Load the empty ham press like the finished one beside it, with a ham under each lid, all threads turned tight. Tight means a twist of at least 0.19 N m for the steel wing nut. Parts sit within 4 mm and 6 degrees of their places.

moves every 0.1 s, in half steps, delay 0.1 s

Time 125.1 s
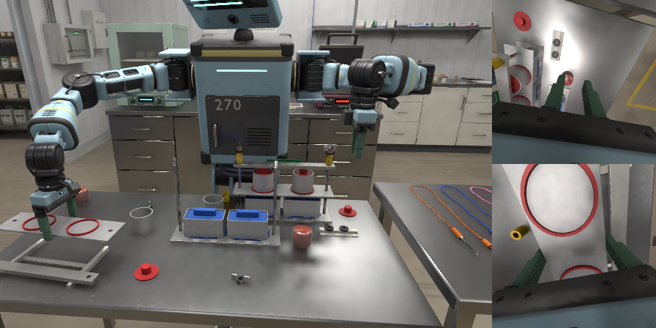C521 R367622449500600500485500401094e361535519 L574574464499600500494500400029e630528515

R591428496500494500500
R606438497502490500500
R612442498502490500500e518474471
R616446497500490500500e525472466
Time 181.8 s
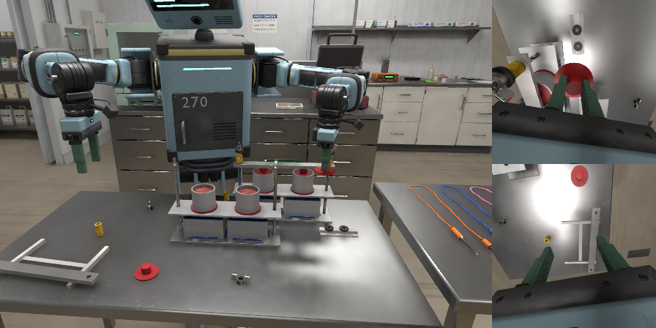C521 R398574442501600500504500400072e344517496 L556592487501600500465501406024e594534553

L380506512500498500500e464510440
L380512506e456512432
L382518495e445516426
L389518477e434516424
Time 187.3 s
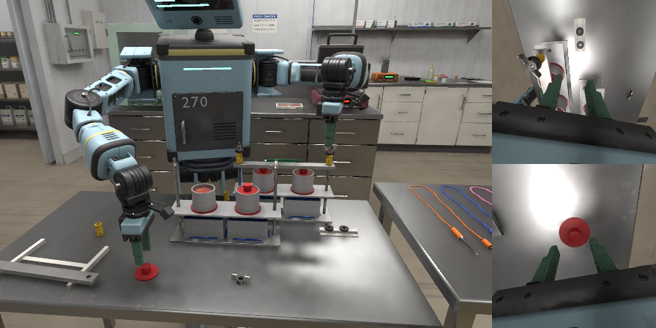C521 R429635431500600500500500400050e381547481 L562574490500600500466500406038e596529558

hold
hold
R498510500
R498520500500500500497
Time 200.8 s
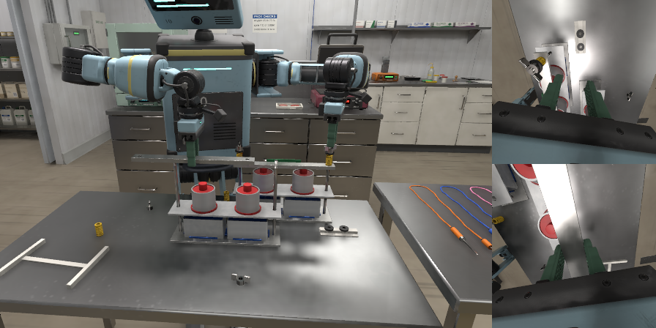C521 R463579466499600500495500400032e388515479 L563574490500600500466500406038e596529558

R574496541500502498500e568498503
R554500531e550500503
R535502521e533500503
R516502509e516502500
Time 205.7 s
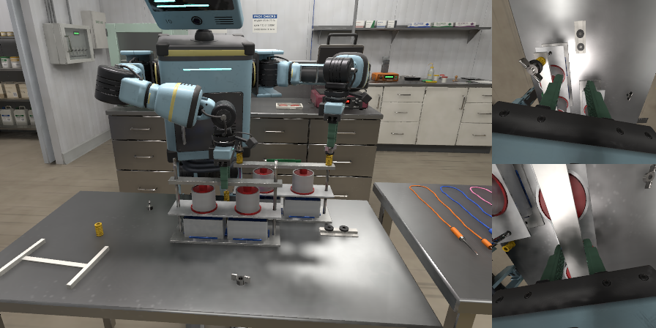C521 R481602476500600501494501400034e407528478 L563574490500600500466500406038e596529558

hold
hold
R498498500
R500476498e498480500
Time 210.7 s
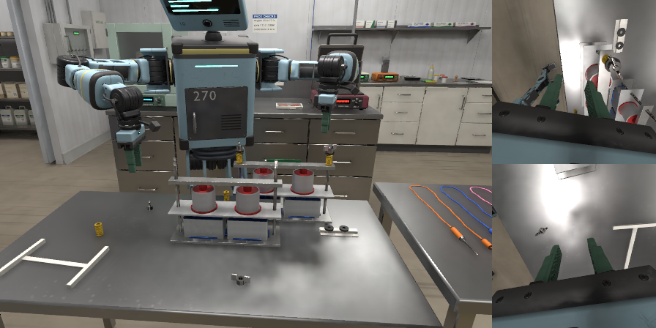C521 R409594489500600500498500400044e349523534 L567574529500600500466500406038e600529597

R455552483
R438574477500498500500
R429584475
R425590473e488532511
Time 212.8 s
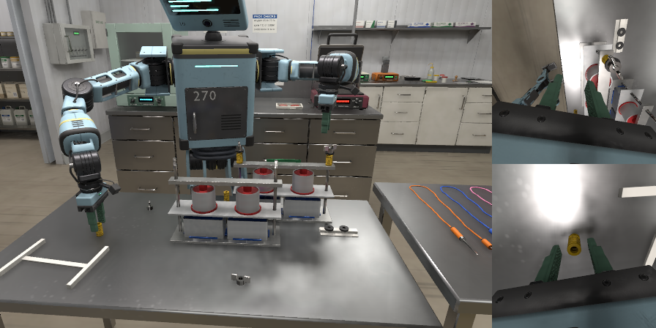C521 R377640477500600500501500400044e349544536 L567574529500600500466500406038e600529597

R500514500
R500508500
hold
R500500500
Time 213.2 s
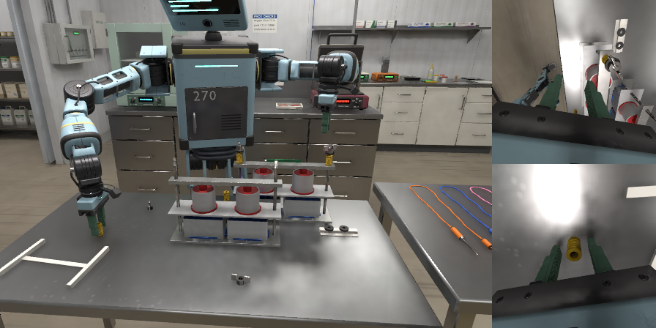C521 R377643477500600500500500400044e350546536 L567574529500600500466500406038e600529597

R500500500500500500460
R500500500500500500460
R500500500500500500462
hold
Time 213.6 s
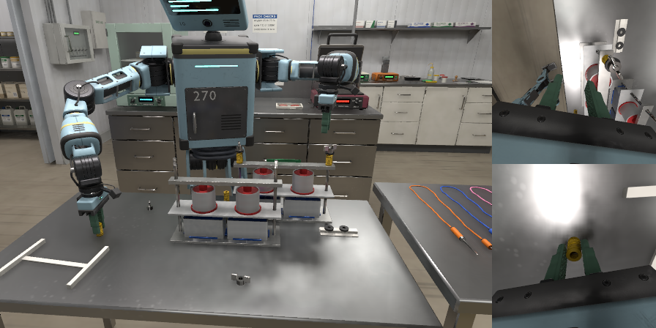C521 R377643477500600500500500400021e350546536 L567574529500600500466500406038e600529597

hold
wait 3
R500470500e490478502
R502440500e481462506
R506412501e476454511
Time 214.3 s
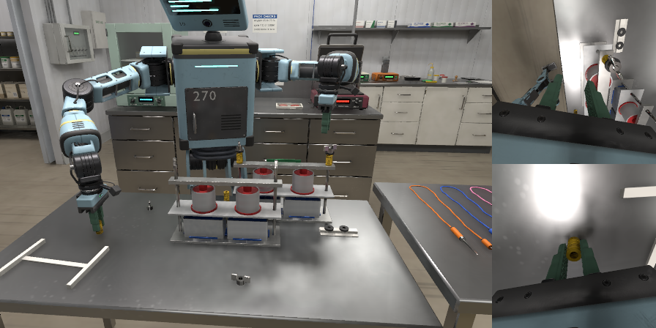C521 R377636477500600500500500400021e348542536 L567574529500600500466500406038e600529597

R515400503e476452511
R527392500e483452508
R540400504e494460501
R555402500e505462495
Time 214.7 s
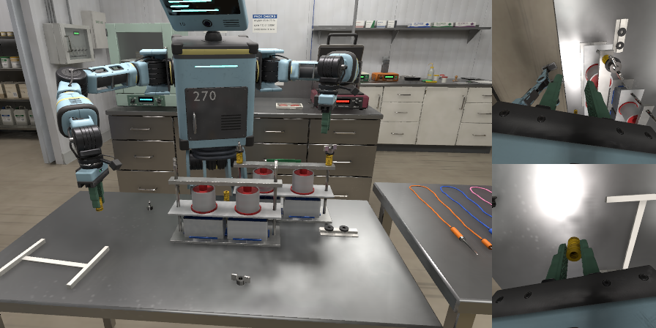C521 R381617477500600500500500400021e344534538 L567574529500600500466500406038e600529597

R566412502e515466486
R578416501e526468480
R586420502e535468474
R593426502e545468470
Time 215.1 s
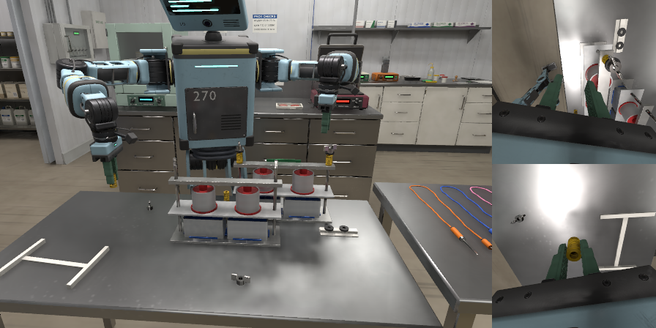C521 R397597478500600500501500400021e347526536 L567574529500600500466500406038e600529597

R595434504e550470468
R599434503e559470469
R601440503e565472469
R603444502e571472470
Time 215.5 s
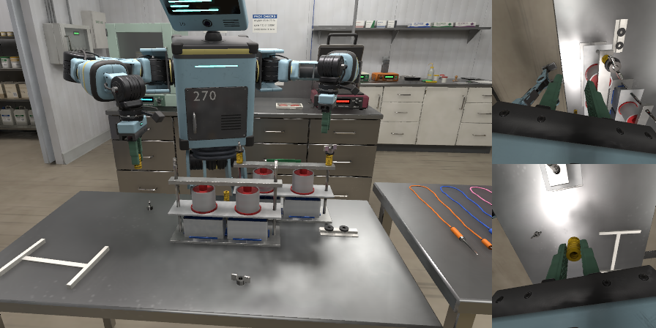C521 R418583478500600500501500400021e358519529 L567574529500600500466500406038e600529597

R599450503e572474472
R582464502
R564484500
R543496501
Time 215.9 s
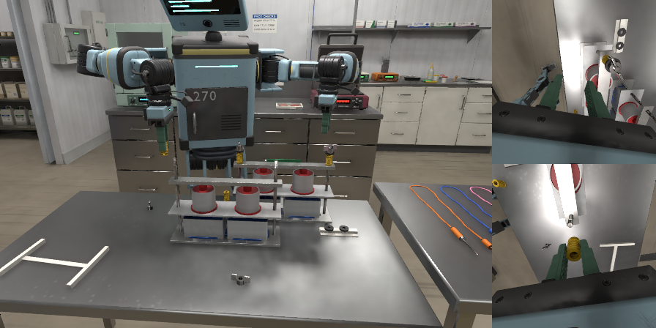C521 R438573479500600501501501400021e373514523 L567574529500600500466500406038e600529597

R529504502
R515504501
R504502499 L500500500
hold
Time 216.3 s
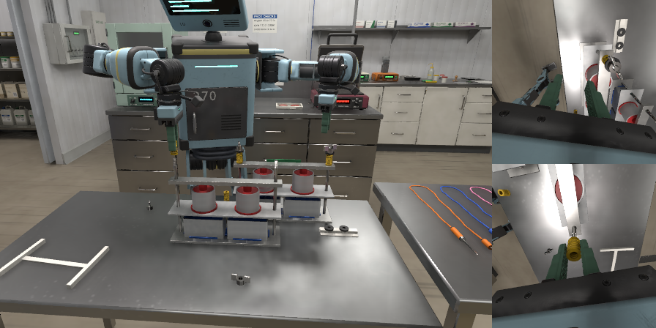C521 R443574479500600500501500400021e379514521 L567574529500600500466500406038e600529597

hold
R500502500
R500506500
R500508500
R498510500
R498510500
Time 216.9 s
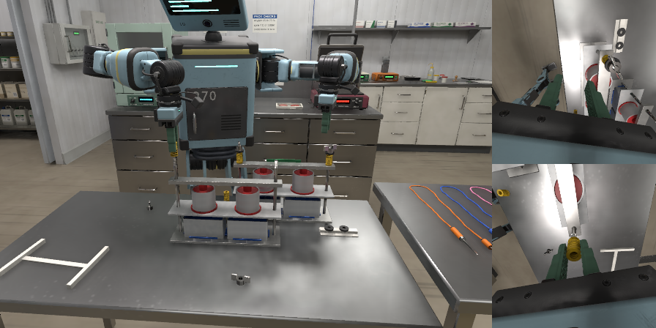C521 R443575479500600500501500400021e379515521 L567574529500600500466500406038e600529597

R500512500
R500512500
R500512502
R500510502
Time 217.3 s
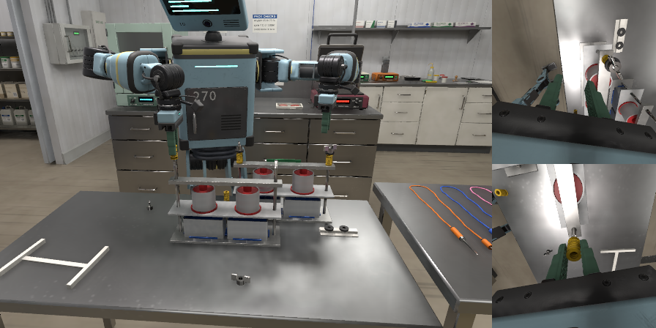C521 R443577479500600500501500400021e379516521 L567574529500600500466500406038e600529597

R500512500
R500512500
R500512500
R500510500498500500500
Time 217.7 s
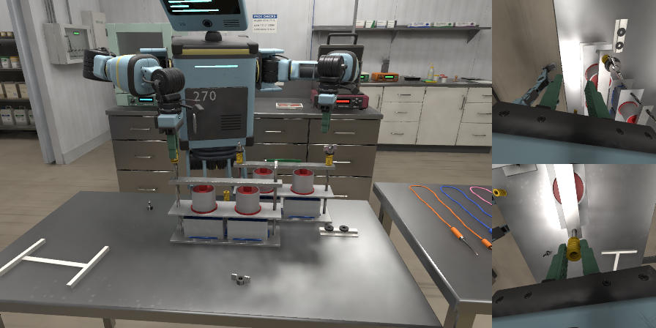C521 R443580479500600501501501400021e379518521 L567574529500600500466500406038e600529597

R500510500
R500510500
R500512500
R500512498e504498501
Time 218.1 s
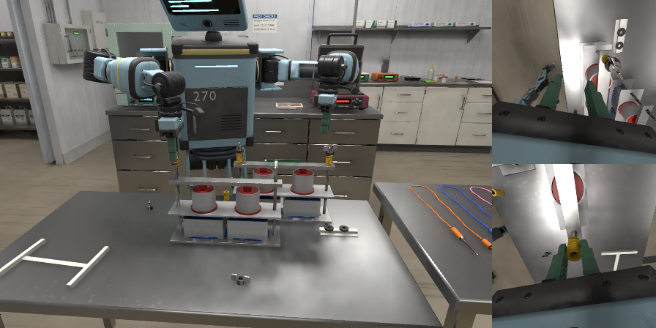C521 R443582479500600500501500400021e379519521 L567574529500600500466500406038e600529597

hold
R502500500
hold
hold
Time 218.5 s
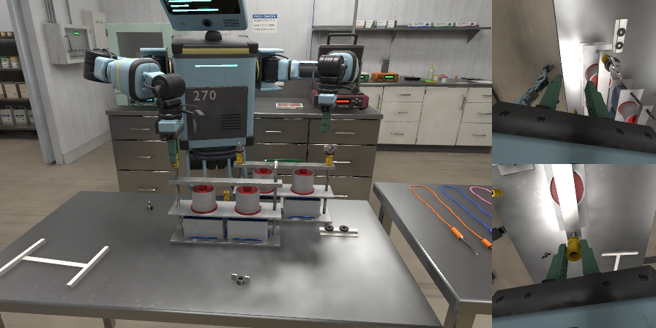C521 R443584479500600500501500400021e379518521 L567574529500600500466500406038e600529597

R500498500
hold
R500506500
R500524500
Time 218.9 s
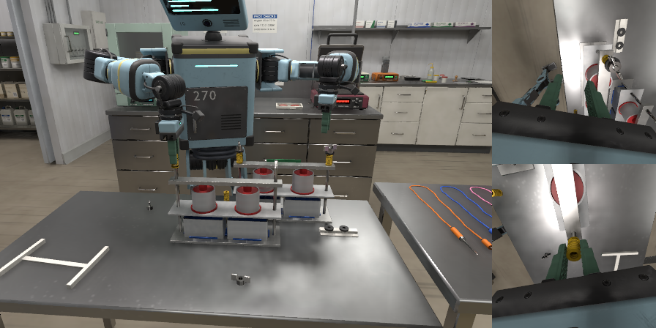C521 R443584479500600500501500400021e379519521 L567574529500600500466500406038e600529597

R500538500
R500538500
R500528500
R500520500
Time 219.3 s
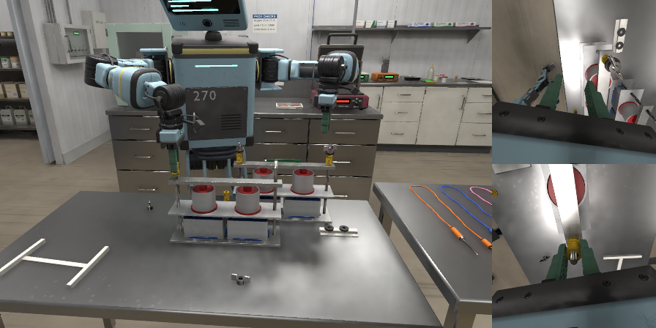C521 R443591479500600500501500400021e380522520 L567574529500600500466500406038e600529597

R500512500
R500506500
hold
hold
R500502500500500500513
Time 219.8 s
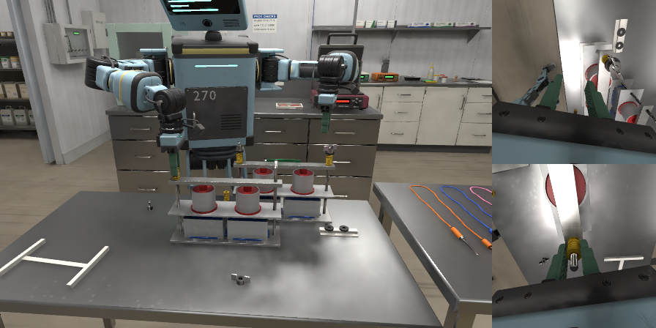C521 R443594479500600500501500400021e380524520 L567574529500600500466500406038e600529597

hold
hold
hold
R500488500
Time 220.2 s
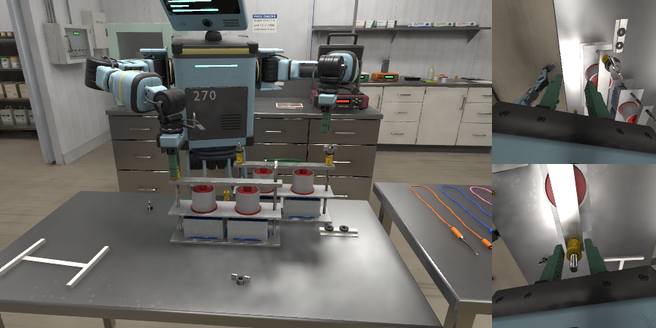C521 R443594479500600500501500400034e380524520 L567574529500600500466500406038e600529597

R500460500
R500436500
R500428502e497460505
R503438505500500500508
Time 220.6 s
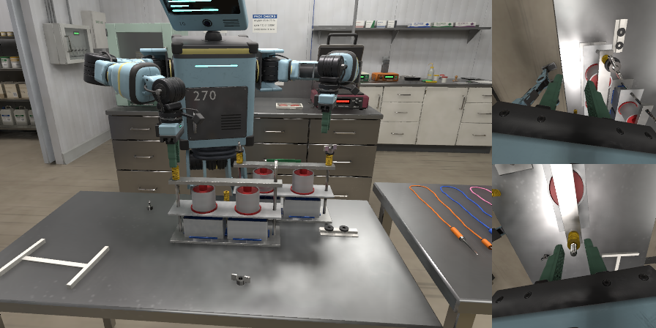C521 R443582479500600499501499400034e379518521 L567574529500600500466500406038e600529597

R508460510
R517484521
R529500539
R539516557500502500500
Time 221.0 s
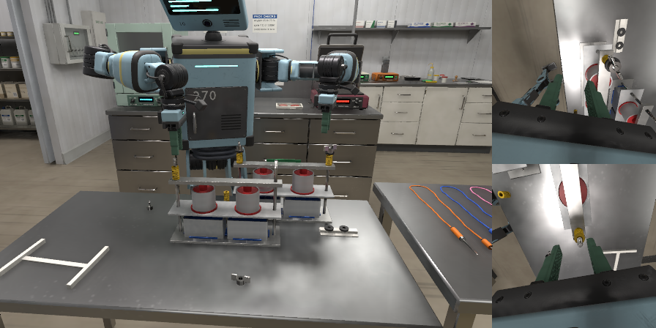C521 R446577483500600499500499400042e379515521 L567574529500600500466500406038e600529597

R542540573500504500500
R538560582500506500500e513516495
R532574583502506500500e515522495
R532580583502506500500e521530491
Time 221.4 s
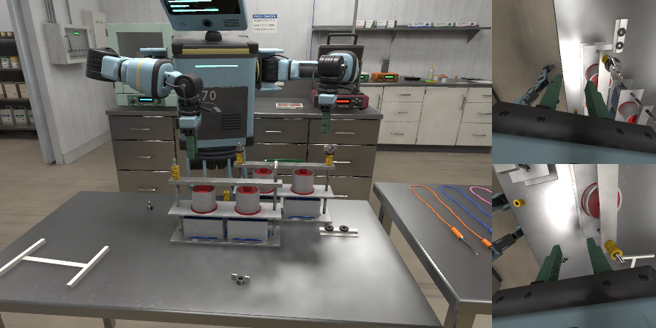C521 R455587499500600499497499400042e382517520 L567574529500600500466500406038e600529597

R531586583500508500500e526538490
R530586581500508500500e533540491
R534582581500508498500e541542493
R538586580502508500500e550550495
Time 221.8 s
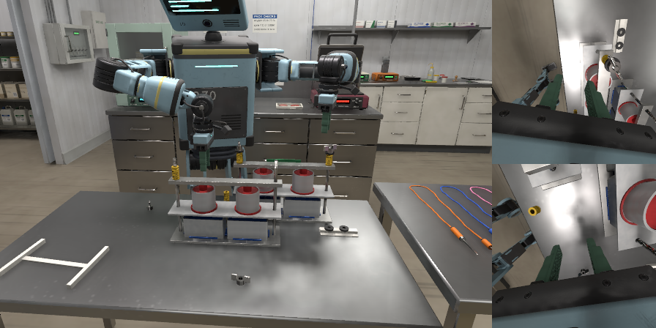C521 R462605516500600499492499400042e388525519 L567574529500600500466500406038e600529597

R541586575502508500500
R545580566500508500500
R545572556500506500500
R540558542500506498500
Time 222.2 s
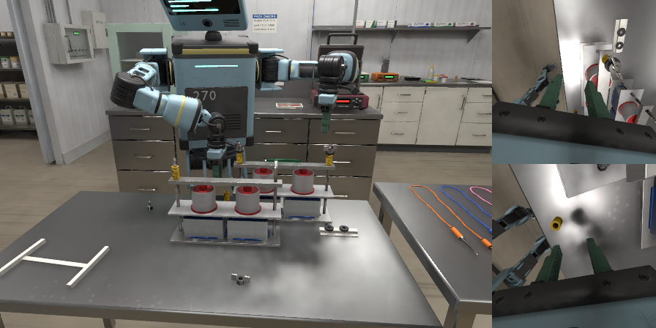C521 R471624532500600500486500401042e400537518 L567574529500600500466500406038e600529597

R531544530
R520528518500502500500
R510512506
hold
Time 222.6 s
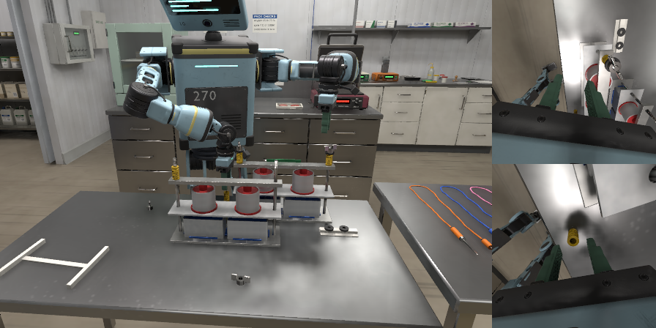C521 R477632538500600500483500401042e409545520 L567574529500600500466500406038e600529597

R500500500
hold
R500504500
R498512500
R498520502e502506502
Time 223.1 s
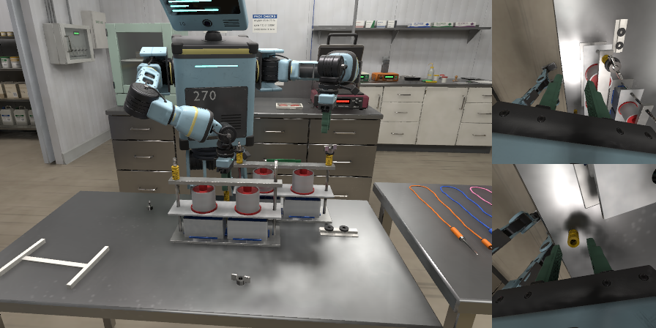C521 R477633538500600500483500401042e409546520 L567574529500600500466500406038e600529597

R500528502e505512503
R500534500e505518505
R500534500e503520505
R500526500e503516503
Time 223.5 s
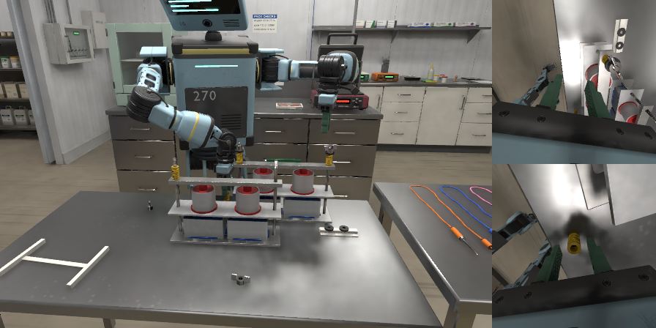C521 R477639538500600500483500401042e410549521 L567574529500600500466500406038e600529597

R500518500e500510502
R500512500e500506502
hold
R500502500
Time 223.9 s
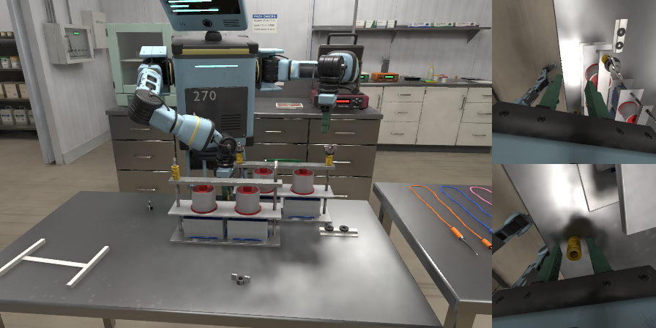C521 R477643538500600500483500401042e411551522 L567574529500600500466500406038e600529597

R500500500500502498460
R500500500500502498460
R500500500500500500460
hold
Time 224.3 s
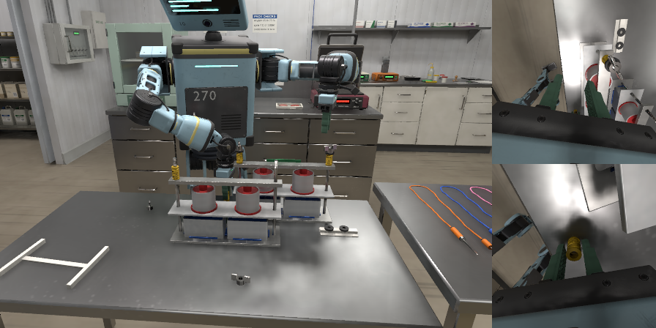C521 R477643538501600500482500402022e411551522 L567574529500600500466500406038e600529597

hold
hold
R500472500
R498442498
R492416493500502500500
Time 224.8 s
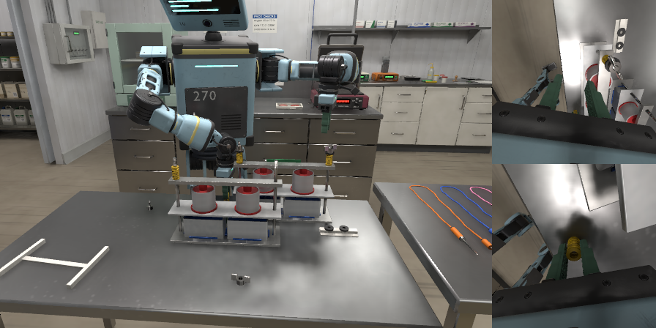C521 R477641538500600500482500402021e411550521 L567574529500600500466500406038e600529597

R488404490e472436486
R477398480500502500500e464428487
R470398474500504500500e453430490
R460404466502506500500e441438494
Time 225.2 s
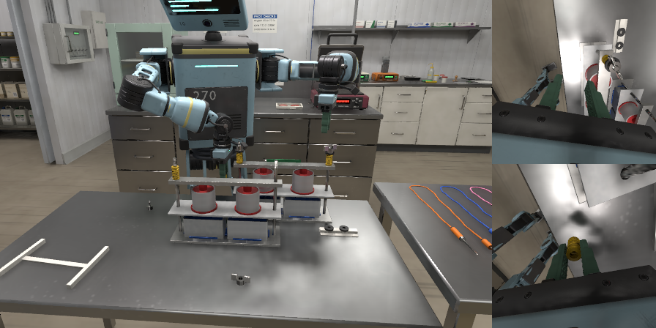C521 R474621536501600499481499402021e404537518 L567574529500600500466500406038e600529597

R453408455502506502500e434442500
R450412448500506502500e432446507
R449414444500506500500e433450513
R448418442500506500500
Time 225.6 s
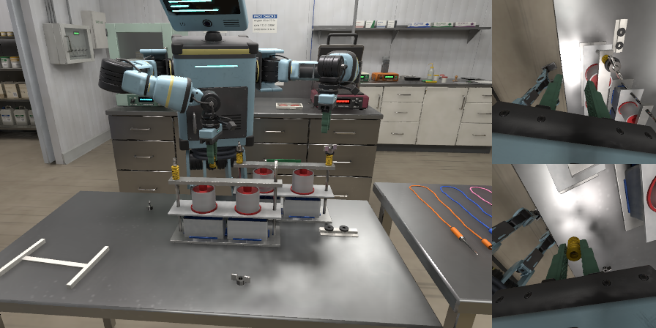C521 R464600526501600500477500403021e390524518 L567574529500600500466500406038e600529597

R447420438500506502500
R445422436500506502500
R445424434500506500500
R448432440500506500500
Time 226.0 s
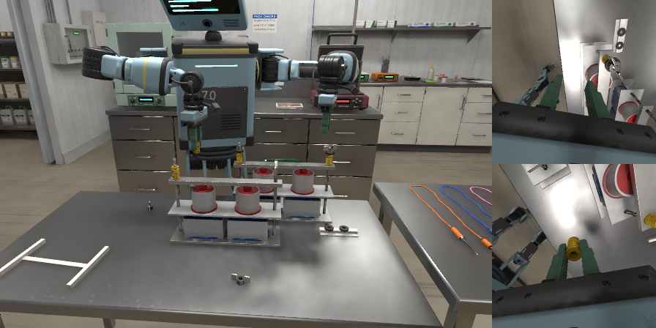C521 R452582513501600500473500404021e376515522 L567574529500600500466500406038e600529597

R455442446
R466456458498504502500e482478512
R478468472e488482509
R488482484500502500500e493490504
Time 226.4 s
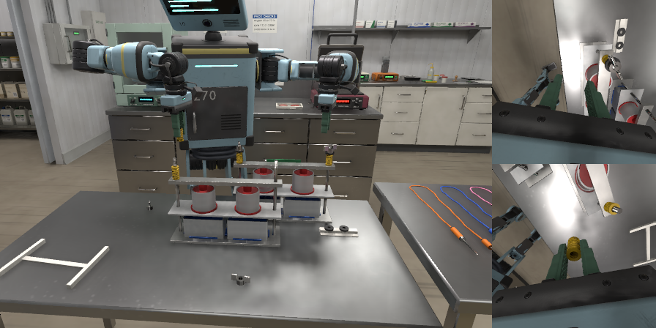C521 R442569502501600500469501405021e369511526 L567574529500600500466500406038e600529597

hold
hold
hold
hold
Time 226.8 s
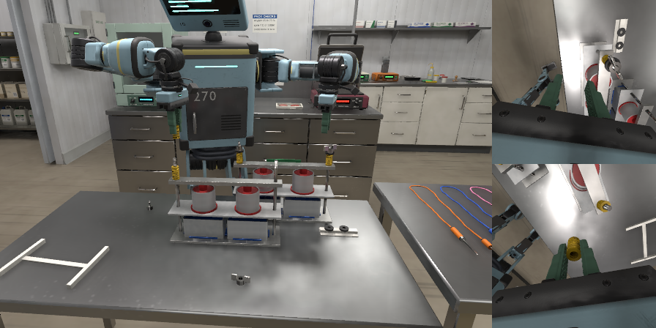C521 R441567500501600500468501405021e368510526 L567574529500600500466500406038e600529597

B502503501
B506508503
B510513506
B514518508
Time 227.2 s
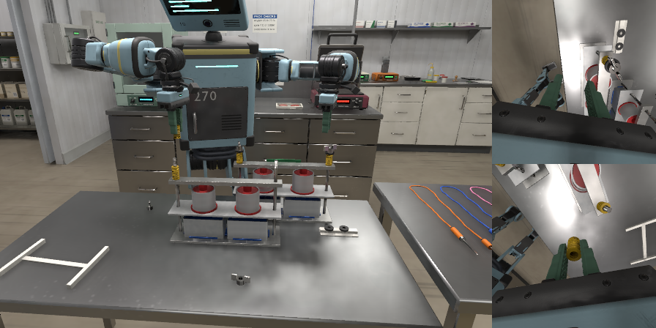C521 R442567499501600500469500405021e370510525 L568573529500600500466500406038e602529597

B518523510
B521528511
R502500500 B523531513
B525533514
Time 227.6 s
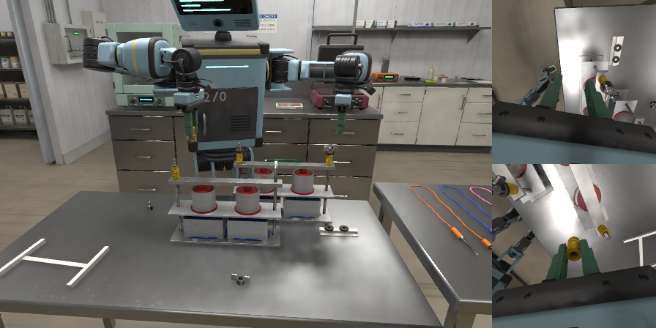C521 R457567493501600500472501404021e384510517 L582574527500600500469500405038e613529596

B526535515
B527536515
B527537515
B526536515
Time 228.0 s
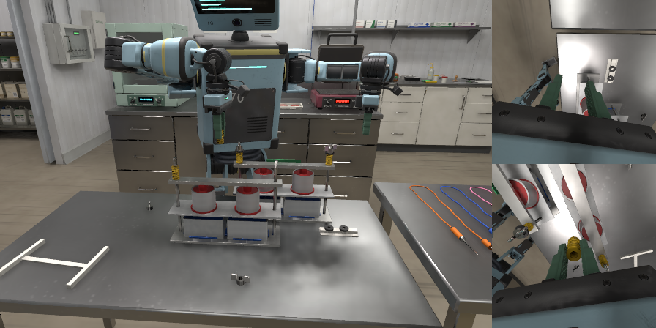C521 R483567485501600500476501403021e412510503 L606574524500600500474500403038e636529595

B525534514
B524531513
B521528512
B518524510
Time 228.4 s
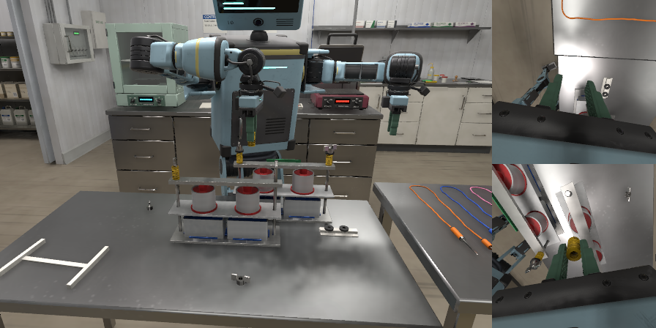C521 R503567479501600500480500402021e428510496 L625574523500600500478500403038e650529595

B515520508
B512515506
B508510504
B503505502
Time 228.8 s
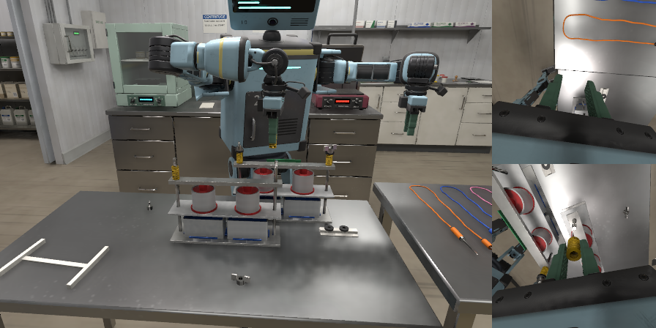C521 R517567475501600500483501402021e441510491 L638574523500600500480500402038e660529595

hold
hold
hold
hold
